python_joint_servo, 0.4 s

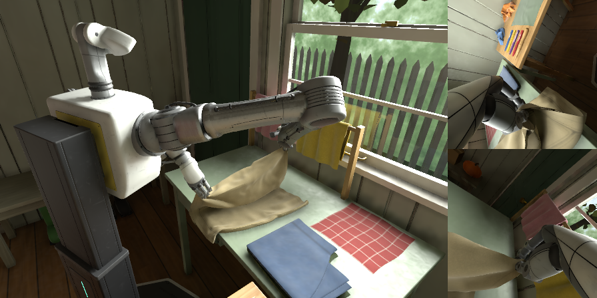R joints 89 90 -119 118 30 -12 51, 619 -376 1045, 24 -8 -97, 76 64 14, 0, tips 19 51 132, 26 64 137, 6 57 135, -11 52 131. L joints 51 9 -89 135 25 -81 -5, 271 -177 954, 47 -13 -87, 52 84 15, 0, tips 20 -56 129, 23 -68 137, 5 -59 133, -11 -57 132. Torso joints 798. Base. Camera -407 -726 1598, 74 49 -46, 54 -84 -2
right.servo_j([1.554, 1.577, -2.081, 2.056, 0.526, -0.207, 0.894])
right.gripper.move(0.000)
right.move_thumb(0.019, 0.051, 0.132)
right.move_index(0.026, 0.064, 0.137)
right.move_middle(0.006, 0.057, 0.135)
right.move_ring(-0.011, 0.052, 0.131)
left.servo_j([0.883, 0.153, -1.550, 2.359, 0.434, -1.422, -0.092])
left.gripper.move(0.000)
left.move_thumb(0.020, -0.056, 0.129)
left.move_index(0.023, -0.068, 0.137)
left.move_middle(0.005, -0.059, 0.133)
left.move_ring(-0.011, -0.057, 0.132)
torso.move(0.798)
base.move(0.000, 0.000, 0.000)

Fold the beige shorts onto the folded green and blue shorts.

right.servo_j([1.147, 1.634, -1.746, 1.974, 0.292, -0.080, 0.985])
right.move_thumb(0.020, 0.065, 0.126)
right.move_index(0.022, 0.045, 0.131)
right.move_middle(0.006, 0.052, 0.132)
left.servo_j([0.932, 0.088, -1.592, 2.278, 0.480, -1.395, -0.135])
left.move_thumb(0.022, -0.080, 0.114)
left.move_index(0.021, -0.039, 0.124)
left.move_middle(0.006, -0.051, 0.129)
